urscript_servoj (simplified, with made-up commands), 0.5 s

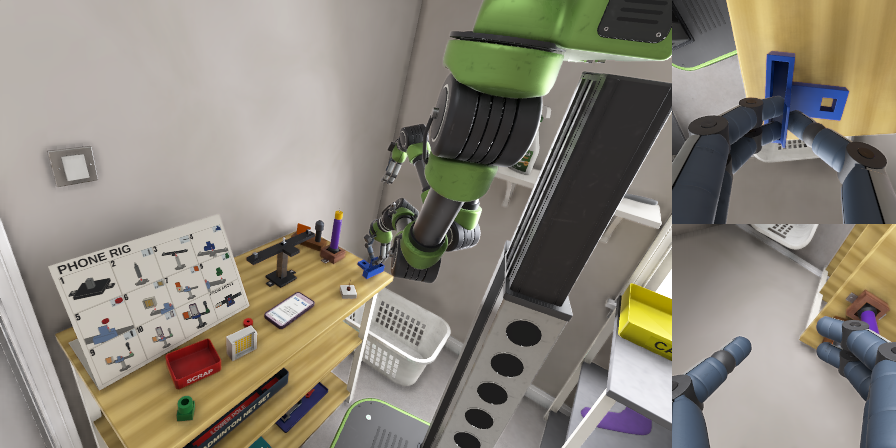R joints 39 -10 142 -21 -76 -147, 362 -496 340, 30 -23 -93, -25 92 -31, 53, tips 0 -36 145, 12 34 146, -12 34 146. L joints -73 19 69 -32 -63 -124, 295 -289 87, 0 0 -100, 91 -42 0, 0, tips 0 10 144, 12 -7 146, -12 -7 146. Torso joints 736. Base. Camera 70 772 776, 31 -83 -47, -90 -41 13
right: servoj([0.6825, -0.1716, 2.4847, -0.3627, -1.3340, -2.5710])
right: rq_move(148)
right: set_thumb([0.000, -0.036, 0.145])
right: set_index([0.012, 0.034, 0.146])
right: set_middle([-0.012, 0.034, 0.146])
left: servoj([-1.2670, 0.3399, 1.2051, -0.5603, -1.1025, -2.1661])
left: rq_move(255)
left: set_thumb([0.000, 0.010, 0.144])
left: set_index([0.012, -0.007, 0.146])
left: set_middle([-0.012, -0.007, 0.146])
set_torso([0.736])
set_base([0.000, 0.000, 0.0000])

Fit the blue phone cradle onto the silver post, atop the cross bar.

right: servoj([0.6815, -0.1709, 2.4842, -0.3634, -1.3344, -2.5701])
right: set_index([0.012, 0.035, 0.147])
right: set_middle([-0.012, 0.035, 0.146])
left: servoj([-1.1917, 0.3005, 1.3398, -0.5149, -1.1683, -2.2715])
left: rq_move(254)
left: set_thumb([0.000, -0.004, 0.137])
left: set_index([0.012, 0.005, 0.140])
left: set_middle([-0.012, 0.005, 0.140])
set_base([0.000, 0.000, -0.0002])
